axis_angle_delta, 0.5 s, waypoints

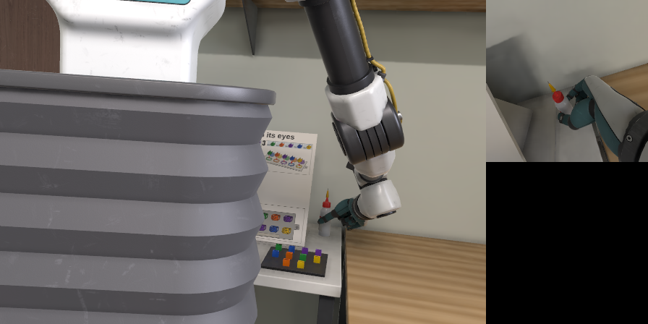R 565 -394 46, 50 66 -56, 79 -61 0, 16, tips 15 25 125, 15 67 126, 7 45 63, -10 43 56, -22 42 51. Base. Camera -571 -117 336, 99 -4 -13, -3 -100 6

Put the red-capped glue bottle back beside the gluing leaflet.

position: 0.0 0.0 -0.1; rotation: -0.15 0.98 -0.15 0.1; gripper: 3.0; thumb: 0.0 -0.9 0.0; index: 0.0 1.2 0.0; middle: 0.0 -0.1 0.8; ring: 0.0 -0.2 0.7; little: 0.1 -0.2 0.6
base: 0.0 0.0 0.0
